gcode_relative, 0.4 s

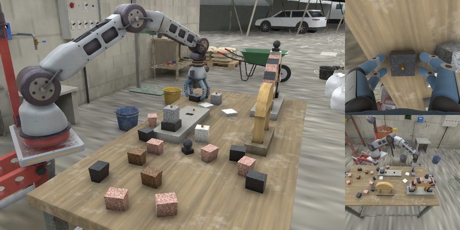R 1027 19 28, 0 1 -100, 24 -97 -1, 75, tips 18 -46 146, 18 45 146, -18 46 146, -18 -46 146. Base. Camera 174 -1028 423, 52 78 -35, 83 -56 0

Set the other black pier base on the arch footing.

G91 G1 X-0.3 Y-0.2 Z-4.1 A0.0 B0.0 C0.0 S70.1
M100 (thumb) 0.0 3.9 0.0
M100 (index) 0.0 -4.4 0.0
M100 (middle) 0.0 -4.3 0.0
M100 (ring) 0.0 3.8 0.0
